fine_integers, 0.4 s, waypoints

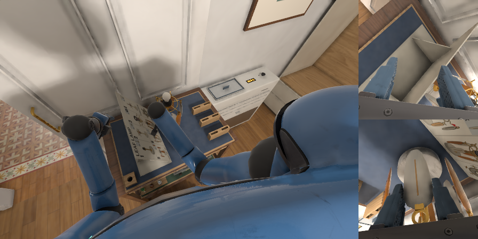R 533 -129 1058, 31 -20 -93, 54 84 0, 43. L 524 136 1200, 54 -10 -84, 55 -71 44, 64. Base. Camera 94 -28 1757, 50 -22 -84, -40 -92 0
53264,-12898,105785,7783,26608,-1465,4302,52407,13586,119955,25666,10036,6998,6414,0,0,0

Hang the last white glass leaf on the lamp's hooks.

53440,-13005,105504,7780,26604,-1472,6002,52420,13576,119946,25668,10035,6997,6414,4,18,1
